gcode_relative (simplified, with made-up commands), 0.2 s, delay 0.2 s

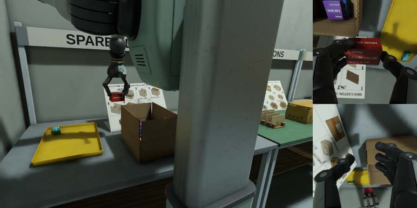R 472 -215 1094, 1 19 -98, -100 1 -1, 40, tips 0 -29 145, 23 28 147, 0 28 147, -23 28 147. L 472 96 1077, 17 0 -99, -3 100 -1, 63, tips 0 37 144, 23 -27 145, 0 -43 147, -23 -42 147. Base. Camera -376 304 1247, 86 -45 -25, -45 -89 3

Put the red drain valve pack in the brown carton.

T1 G91 G1 X0.1 Y-0.3 Z-0.1 A0.0 B0.0 C0.0 S39.9
T2 G91 G1 X-31.5 Y-31.7 Z-1.7 A0.0 B0.0 C0.0 S47.6
